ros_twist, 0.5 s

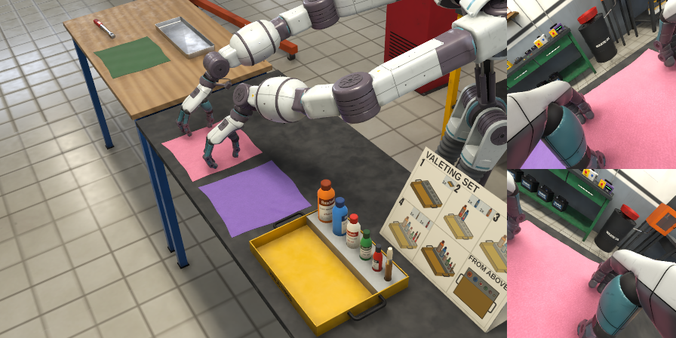R 973 -127 32, 0 1 -100, 92 40 0, 66, tips 21 15 153, 30 101 155, 6 102 155. L 879 77 30, -1 -1 -100, -92 -39 1, 66, tips 21 -15 153, 30 -101 155, 6 -101 154. Base. Camera 752 1725 1288, 1 -78 -63, -99 6 -9

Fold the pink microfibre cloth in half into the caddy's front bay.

right_twist: {linear: {x: 0.000, y: 0.000, z: -0.020}, angular: {x: 0.00, y: 0.00, z: 0.00}}
right_gripper: {position: 0.066}
right_thumb: {thumb_x: 0.000, thumb_y: 0.000, thumb_z: 0.000}
right_index: {index_x: 0.000, index_y: 0.000, index_z: 0.000}
right_middle: {middle_x: 0.000, middle_y: 0.000, middle_z: 0.000}
left_twist: {linear: {x: 0.000, y: -0.003, z: -0.018}, angular: {x: 0.00, y: 0.00, z: 0.00}}
left_gripper: {position: 0.066}
left_thumb: {thumb_x: 0.000, thumb_y: 0.000, thumb_z: 0.000}
left_index: {index_x: 0.000, index_y: 0.000, index_z: 0.000}
left_middle: {middle_x: 0.000, middle_y: 0.000, middle_z: 0.000}
cmd_vel: {linear: {x: 0.000, y: 0.000}, angular: {z: 0.000}}
